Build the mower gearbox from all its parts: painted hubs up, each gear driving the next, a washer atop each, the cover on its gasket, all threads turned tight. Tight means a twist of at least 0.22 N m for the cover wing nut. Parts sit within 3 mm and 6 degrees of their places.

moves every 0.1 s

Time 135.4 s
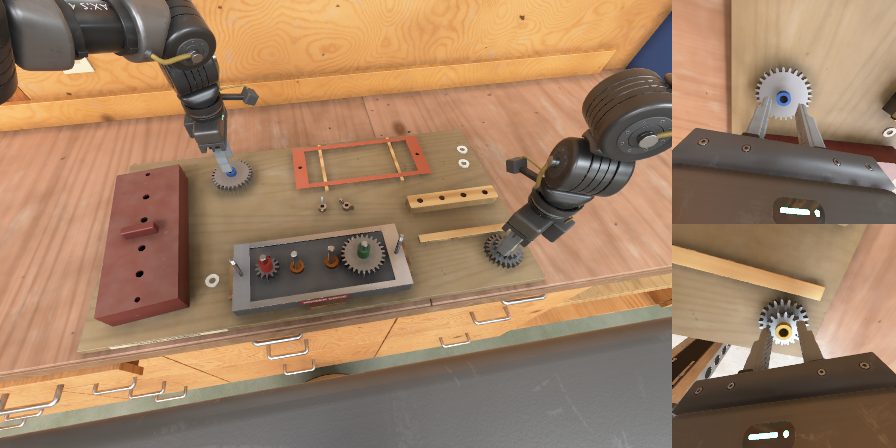C556 R584630323500600500581500558035e635535307 L439622372500600500516500401035e414531319 E491557

hold
R500501500500500500465
hold
hold
hold
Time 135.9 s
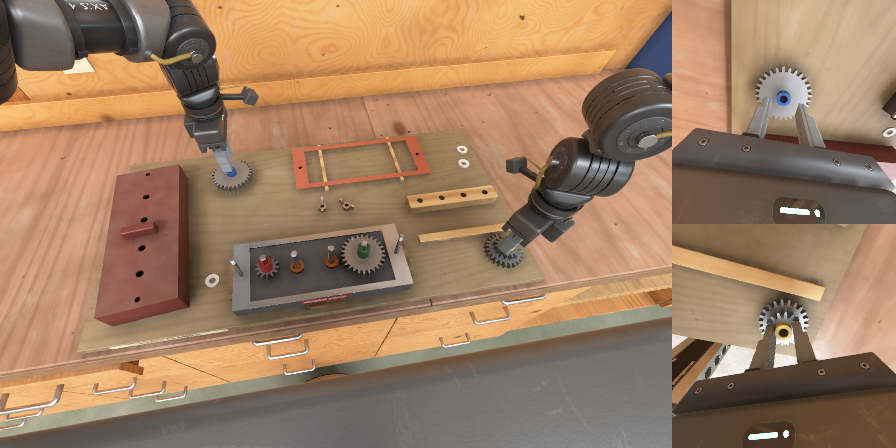C556 R584630323500600500581500558022e635535307 L439622372500600500516500401035e414531319 E491557

hold
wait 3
R499494500
R498486499
R492473499
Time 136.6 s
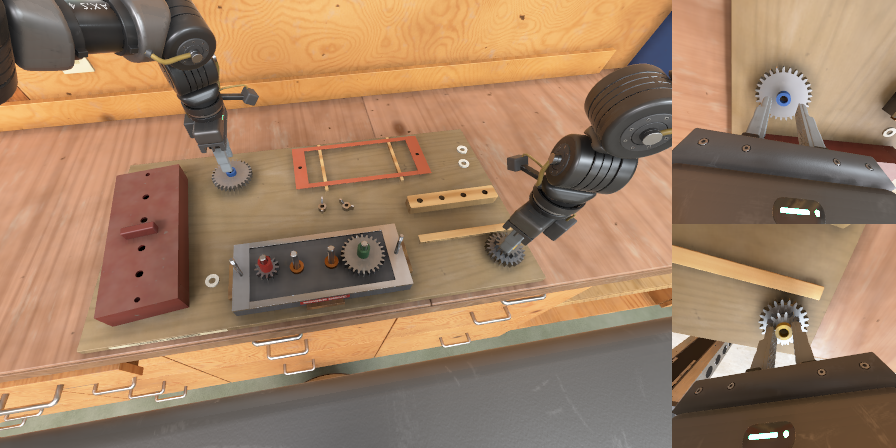C556 R583628323500600500581500558022e635534306 L439622372500600500516500401035e414531319 E491557

R484462498
R470459496500500500500
R459464495e468462519
R451471495e457461526
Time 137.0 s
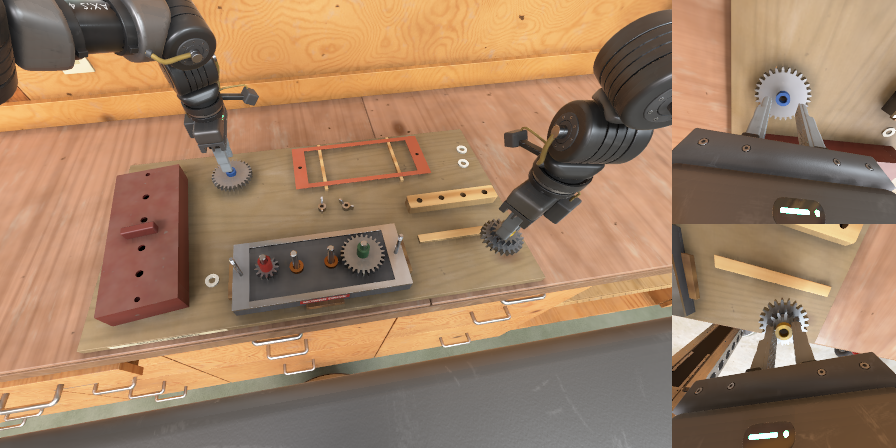C556 R573613322500600500581500558022e628523311 L439622372500600500516500401035e414531319 E491557

R446477495e443449525
R444483494e433443520
R443487493e431452517
R443490492e436469515
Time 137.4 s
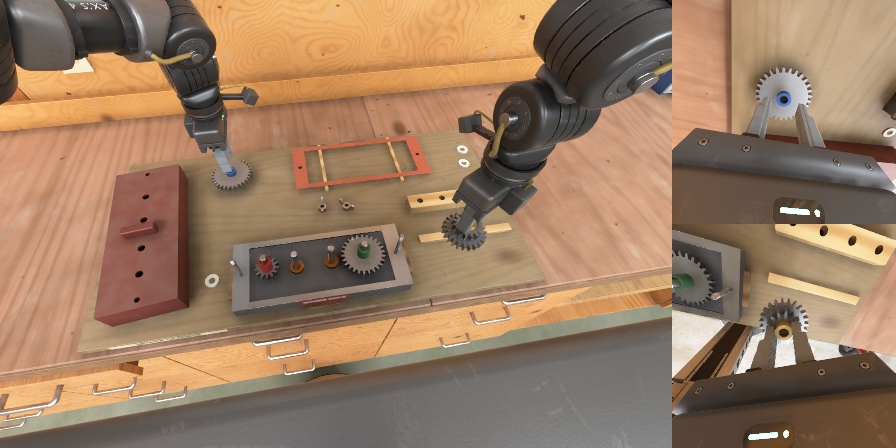C556 R552606320501600500581499558022e603504320 L439622372500600500516500401035e414531319 E491557

R442492493500499501500e438479514
R443494494e439485510
R442496494e440488508
R442497493e441492505
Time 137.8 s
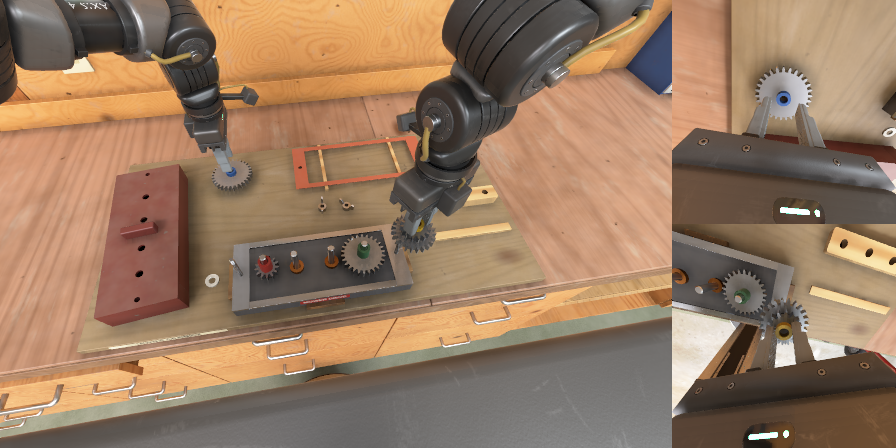C556 R529603317500600500581500559022e577498326 L439622372500600500516500401035e414531319 E491557

R442497493e443494501
R442497493e444495497
R443497493e447497495
R444498493e449499493
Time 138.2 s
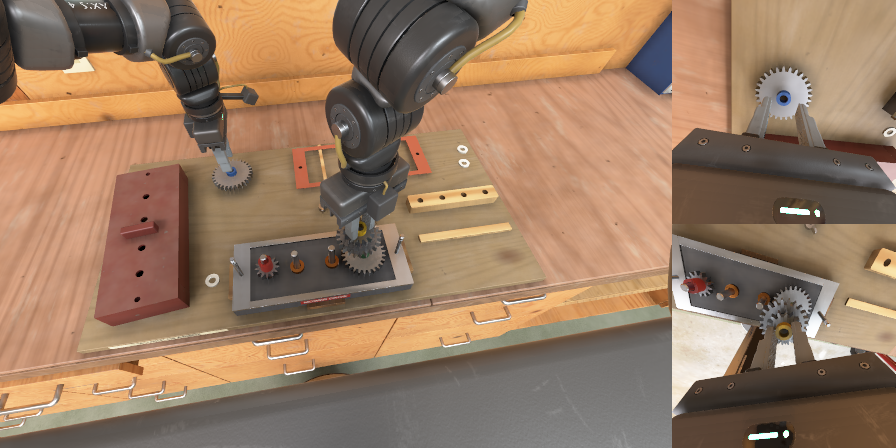C556 R506602315500600500581500559022e555496326 L439622372500600500516500401035e414531319 E491557

R444499493500499500500e450501492
R448504494e454505492
R455508495e460508493
R471511497e474508496
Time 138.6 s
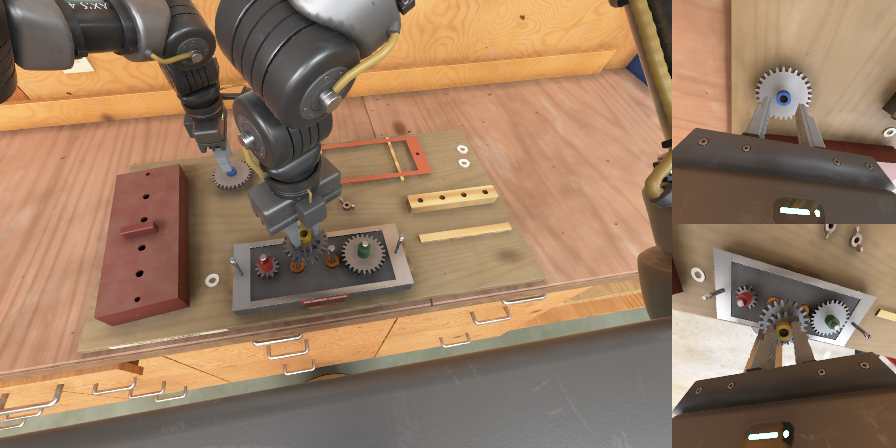C556 R485603312501600500580499559022e535499324 L439622372500600500516500401035e414531319 E491557

R487511498e487507500
R499508500e497504501
R501505500e500501501
R501502500e501498500
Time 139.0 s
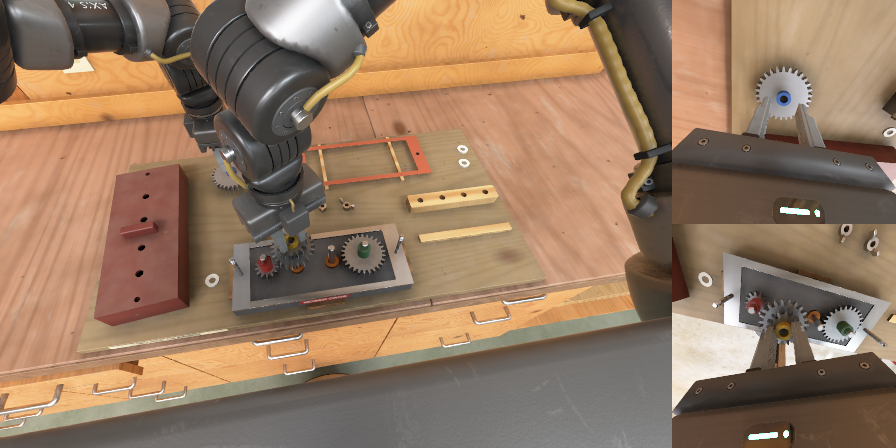C556 R481607312500600500580500559022e530502324 L439622372500600500516500401035e414531319 E491557

Re501497499
hold
hold
hold
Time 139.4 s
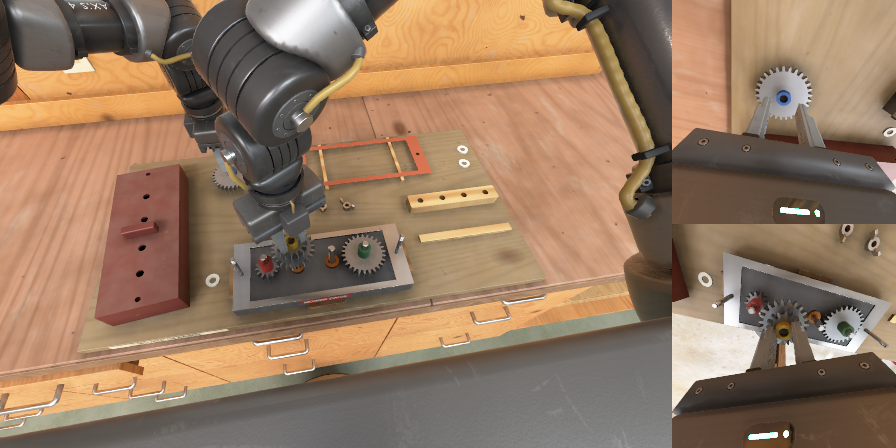C556 R481607312500600500580500559022e531502324 L439622372500600500516500401035e414531319 E491557

hold
hold
R500501500
R500503500
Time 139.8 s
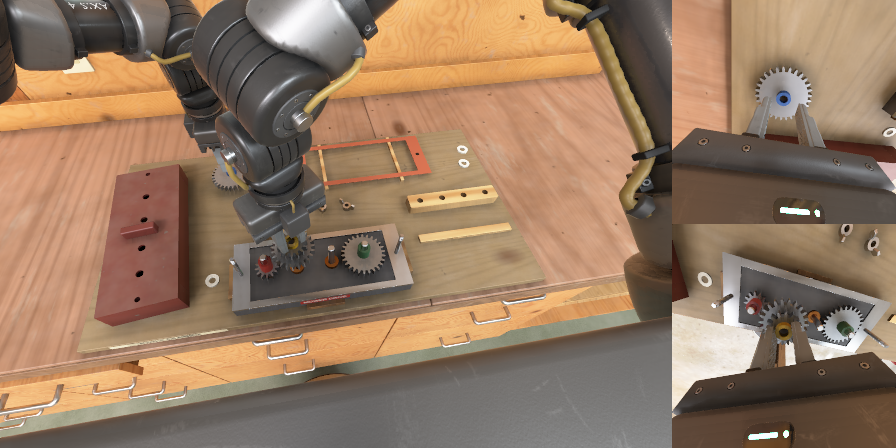C556 R481607312500600500580500559022e531502324 L439622372500600500516500401035e414531319 E491557

R500505500
R500506500
R500505500
R500505499
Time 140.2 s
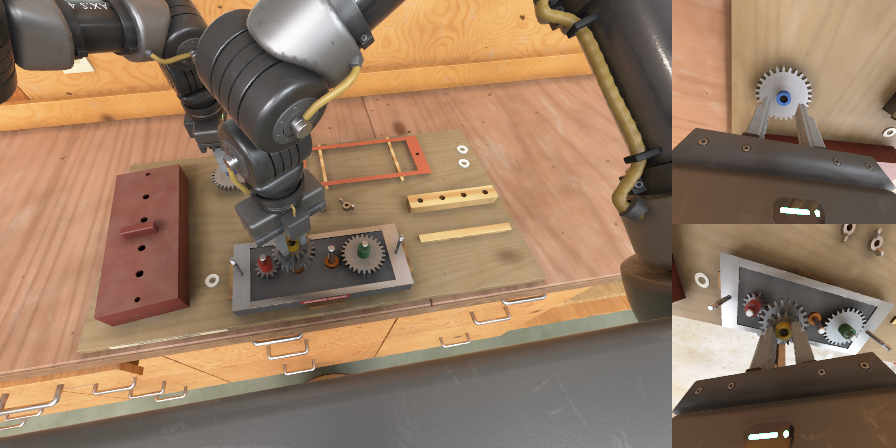C556 R481610312500600500580500559022e530504325 L439622372500600500516500401035e414531319 E491557

R500505499
R500505499
R500505500
R500506500
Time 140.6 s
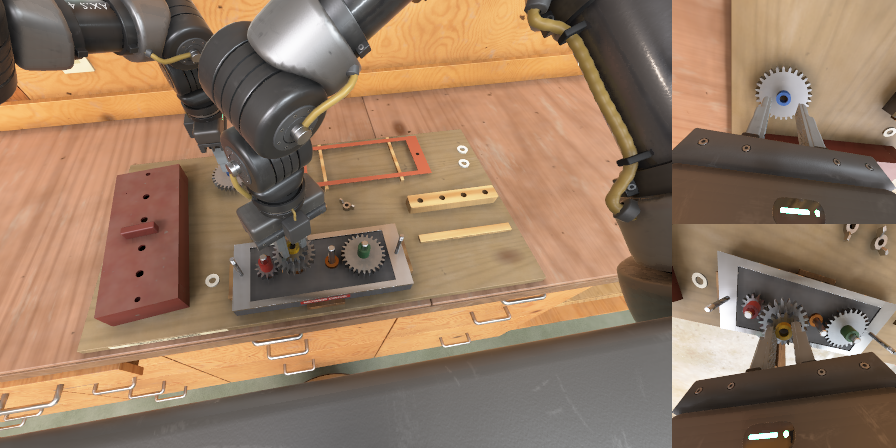C556 R481612312500600500580500559022e529506326 L439622372500600500516500401035e414531319 E491557

R501506500
R501505500
R500505499
R500505499
